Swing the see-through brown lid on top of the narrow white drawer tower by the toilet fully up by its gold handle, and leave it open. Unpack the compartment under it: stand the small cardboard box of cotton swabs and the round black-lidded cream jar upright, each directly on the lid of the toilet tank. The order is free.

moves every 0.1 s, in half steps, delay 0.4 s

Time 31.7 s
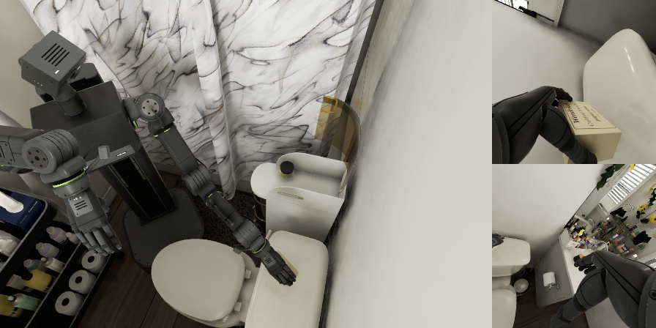C556 R416649313500600500547500412081t513490603i518589604m503590605r489590602l476588586e330611349 L516763320548587514461507592080t512512601i518409601m503401600r489403599l476409583e441731394

hold
L498514500e508496501
L498530502e512494502
L498544502e512492502
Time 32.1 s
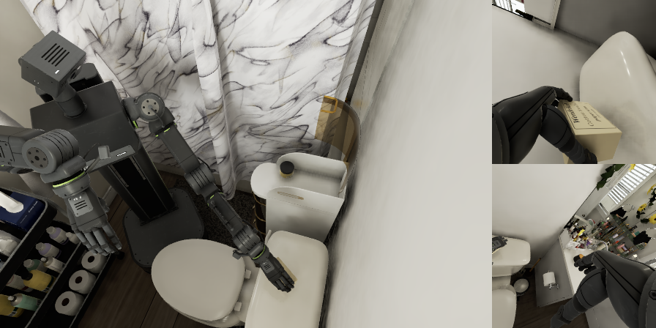C556 R416648313500600500547500412081t513490603i518589604m503590605r489590602l476588586e330611349 L515766317548587513463507593080t512512601i518409601m503401600r489403599l476409583e443730394

L498550502e507492497
L498542502
L496530501
L496516501
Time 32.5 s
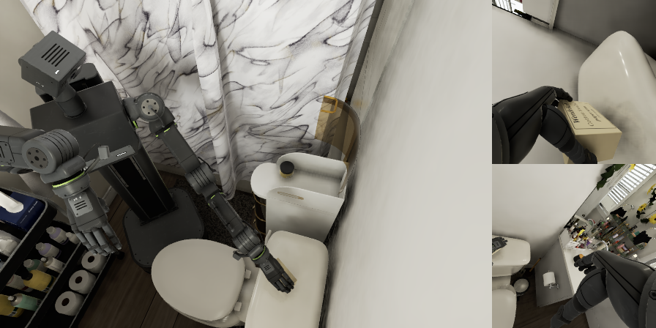C556 R416648313500600500547500412081t513490603i518589604m503590605r489590602l476588586e330611349 L515769317548587512463507593080t512512601i518409601m503401600r489403599l476409583e444730394

hold
hold
hold
hold
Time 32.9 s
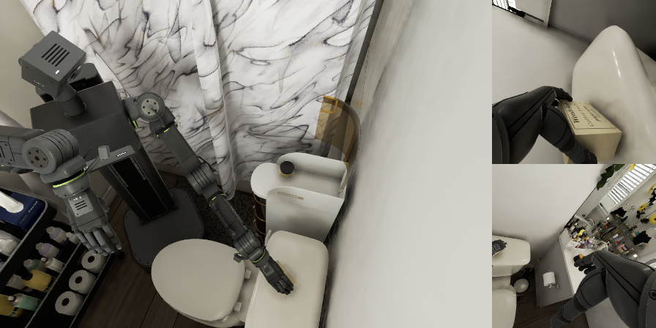C556 R416649313500600500547500412081t513490603i518589604m503590605r489590602l476588586e330611349 L515776317548587513463507593080t512512601i518409601m503401600r489403599l476409583e445729394

Lt497496501m501505501r501506502
Lt501500500m500500501r500500501
Lt500501499i500499499m500499499r500499499l500499499
Lt499502499i500498498m500499498r500499499l500498499
Lt497502499i500497498m500499498r500499499l500497498
Lt498503499i500496498m500498498r501498498l500497498
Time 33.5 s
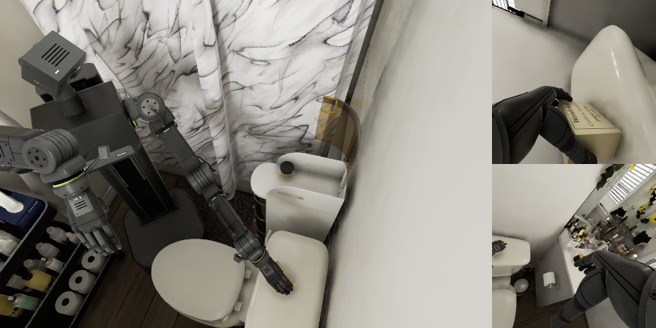C556 R416648313500600500547500412081t513490603i518589604m503590605r489590602l476588586e330611349 L515777317548587512463507593080t512513601i518409601m503401600r489403598l476409583e445729394

Lt502510494i500489494m501494495r501493494l500492493
Lt501512492i500488493m501494495l499492492
Lt500510492i500491495
Lt499504496i500497499m500500501r500499499
